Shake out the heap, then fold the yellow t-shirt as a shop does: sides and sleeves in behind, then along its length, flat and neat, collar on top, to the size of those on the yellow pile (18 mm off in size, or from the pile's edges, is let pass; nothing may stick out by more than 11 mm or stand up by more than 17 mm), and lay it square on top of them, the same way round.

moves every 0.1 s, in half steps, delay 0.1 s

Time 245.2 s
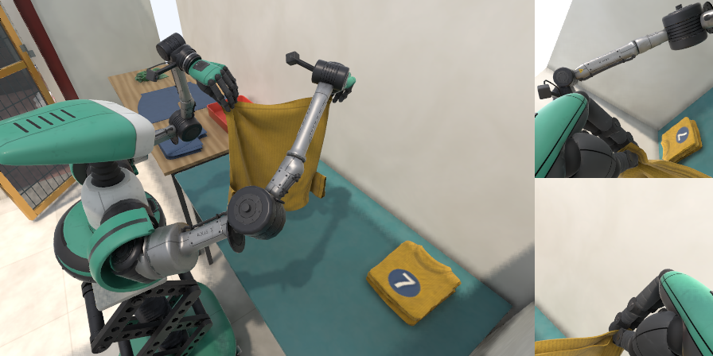C542 R542594441496588547553463576000t513542624i521548625m505552627r488547622l472549609e494610341 L472594425551585490444542572000t515460625i522449626m506451627r488453622l472451609e422640479

hold
hold
hold
hold
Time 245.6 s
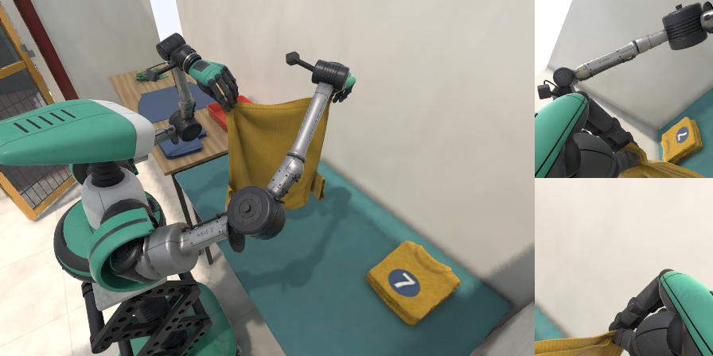C542 R542594441496588547554463576000t513542624i521548625m505552627r488547622l472549609e494610341 L472594425551585490444542572000t515460625i522449626m506451627r488453622l472451609e422641479

hold
hold
hold
hold
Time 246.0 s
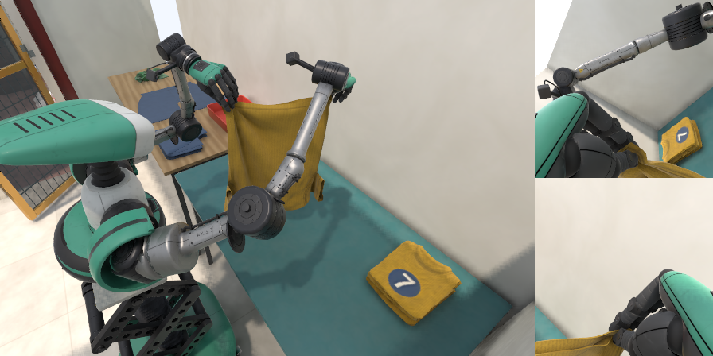C542 R542594441496588547554463576000t513542624i521548625m505552627r488547622l472549609e494610341 L472594425551585490444542572000t515460625i522449626m506451627r488453622l472451609e422641479

hold
hold
hold
hold
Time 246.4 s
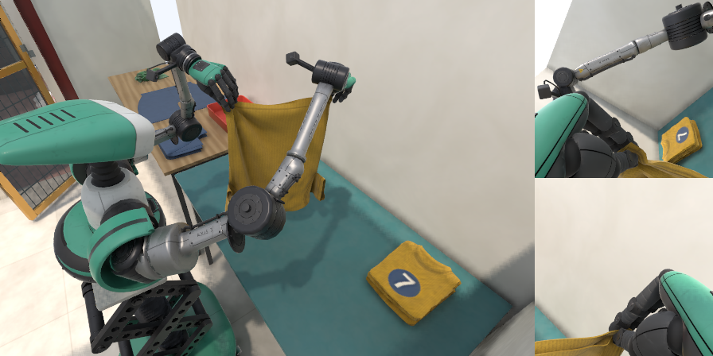C542 R542594441496588547554463576000t513542624i521548625m505552627r488547622l472549609e494610341 L472594425551585490444542572000t515460625i522449626m506451627r488453622l472451609e422641479

hold
hold
hold
hold
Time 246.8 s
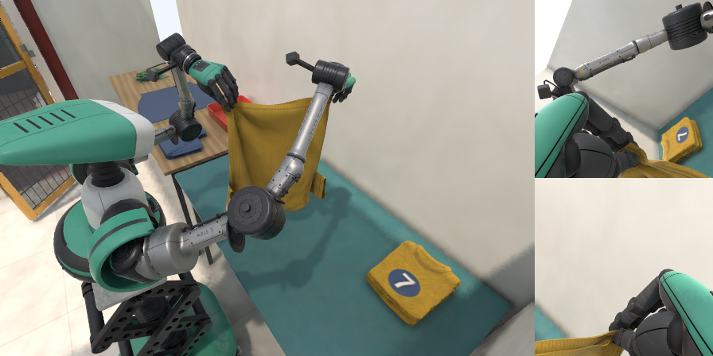C542 R542594441496588547554463576000t513542624i521548625m505552627r488547622l472549609e494610341 L472594425551585490444542572000t515460625i522449626m506451627r488453622l472451609e422641479

hold
hold
hold
hold
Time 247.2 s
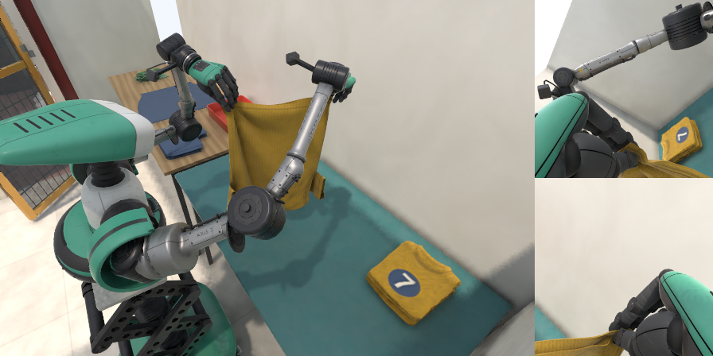C542 R542594441496588547554463576000t513542624i521548625m505552627r488547622l472549609e494610341 L472594425551585490444542572000t515460625i522449626m506451627r488453622l472451609e422641479

hold
hold
hold
hold
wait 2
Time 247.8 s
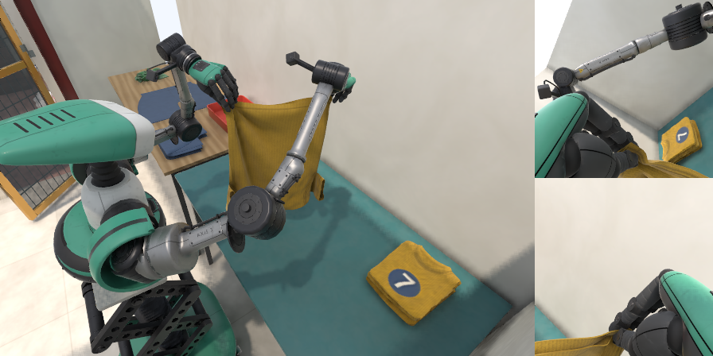C542 R542594441496588547554463576000t513542624i521548625m505552627r488547622l472549609e494610341 L472594425551585490444542572000t515460625i522449626m506451627r488453622l472451609e422641479

hold
hold
hold
hold
